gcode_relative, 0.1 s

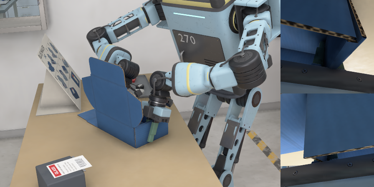R 502 -98 822, 51 0 -86, -1 100 0, 3. L 500 132 820, 37 0 -93, -1 100 0, 13. Base. Camera 1319 1111 1487, -59 -72 -36, -76 64 -5

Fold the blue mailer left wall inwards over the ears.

T1 G91 G1 X0.0 Y0.0 Z0.0 A0.0 B0.0 C0.0 S17.8
T2 G91 G1 X-0.2 Y0.3 Z-0.9 A0.0 B-0.3 C0.0 S13.4
